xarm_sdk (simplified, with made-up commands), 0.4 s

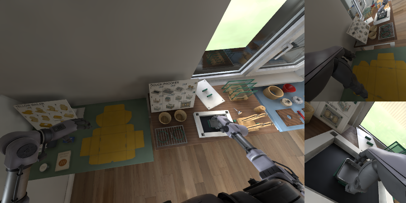R 284 -626 907, 1 2 -100, 97 -23 0, 68, tips 15 4 124, 24 86 126, 5 86 125, -12 43 56, -28 40 51. L 435 339 1214, 0 0 -100, -50 87 0, 96, tips 15 12 123, 26 -105 124, 5 -106 125, -16 -106 122, -40 -102 103. Base. Head -17 63. Camera 220 -19 1802, 43 -13 -89, -30 -95 0
right.set_servo_cartesian([284.2, -625.9, 907.4, 179.9, -1.4, 76.7])
right.set_gripper_position(599)
right.move_thumb(14.8, 3.6, 124.4)
right.move_index(24.1, 86.2, 125.5)
right.move_middle(5.0, 86.4, 125.3)
right.move_ring(-11.8, 42.6, 55.7)
right.move_little(-27.7, 40.0, 50.5)
left.set_servo_cartesian([435.2, 339.1, 1213.9, -179.9, 0.0, -150.1])
left.set_gripper_position(850)
left.move_thumb(15.0, 12.0, 123.1)
left.move_index(25.9, -105.5, 124.4)
left.move_middle(5.0, -106.2, 125.3)
left.move_ring(-16.1, -106.3, 121.7)
left.move_little(-39.7, -102.0, 103.2)
base.move(0.0, 0.0, 0.0)
head.move(-17.3, 63.0)

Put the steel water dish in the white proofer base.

right.set_servo_cartesian([284.1, -625.6, 917.6, 179.9, -1.4, 76.6])
right.set_gripper_position(666)
right.move_thumb(14.8, -0.4, 124.3)
right.move_index(25.1, 93.0, 125.5)
right.move_middle(5.0, 92.2, 125.3)
right.move_ring(-11.6, 42.2, 56.0)
right.move_little(-27.4, 39.6, 50.8)
left.set_servo_cartesian([435.2, 339.1, 1214.0, -179.9, 0.0, -150.1])
left.move_thumb(15.0, 11.9, 123.1)
left.move_index(25.9, -105.4, 124.4)
base.move(0.0, 0.1, 0.0)
head.move(-17.1, 63.0)
